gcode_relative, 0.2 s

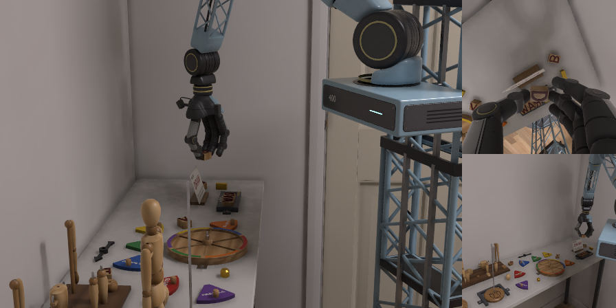R 368 -519 152, -2 -2 -100, -84 -54 3, 32, tips 0 -28 175, 30 33 178, 0 27 179, -30 33 178. Camera 947 1395 647, -32 -92 -25, -94 33 -1

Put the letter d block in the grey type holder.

G91 G1 X-21.1 Y18.0 Z0.1 A-0.1 B0.7 C-19.1 S17.5
